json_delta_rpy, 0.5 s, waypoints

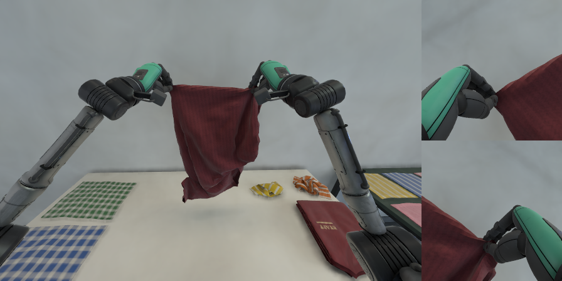R 585 -139 1502, 87 21 -46, 44 11 89, 0, tips 15 36 124, 22 48 125, 5 50 126, -13 47 122, -28 49 110. L 591 137 1497, 86 -23 -46, -45 12 -89, 0, tips 17 -49 121, 16 -61 126, 4 -47 121, -12 -49 122, -28 -52 109. Base. Head 0 26. Camera 96 0 1545, 90 0 -44, 0 -100 0

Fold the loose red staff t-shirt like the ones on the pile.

{"right": {"position": {"x": -3.3, "y": -0.1, "z": 1.6}, "rotation": {"roll": 0.0, "pitch": -0.2, "yaw": 0.0}, "thumb": {"thumb_x": 4.1, "thumb_y": 34.3, "thumb_z": -17.0}, "index": {"index_x": -3.6, "index_y": -19.8, "index_z": -10.7}, "middle": {"middle_x": -0.6, "middle_y": -9.3, "middle_z": -5.9}, "ring": {"ring_x": 0.0, "ring_y": -0.1, "ring_z": 0.0}, "little": {"little_x": 0.0, "little_y": 0.8, "little_z": -0.1}}, "left": {"position": {"x": -3.3, "y": 0.1, "z": 1.5}, "rotation": {"roll": 0.0, "pitch": -0.2, "yaw": 0.0}, "thumb": {"thumb_x": 2.3, "thumb_y": -21.1, "thumb_z": -12.8}, "index": {"index_x": 3.8, "index_y": 23.7, "index_z": -9.2}, "middle": {"middle_x": 0.2, "middle_y": 1.6, "middle_z": -0.9}, "ring": {"ring_x": 0.0, "ring_y": 0.1, "ring_z": 0.0}, "little": {"little_x": 0.1, "little_y": 0.0, "little_z": 0.0}}, "base": {"forward": -0.4, "left": 0.1, "turn_left": 0.0}}
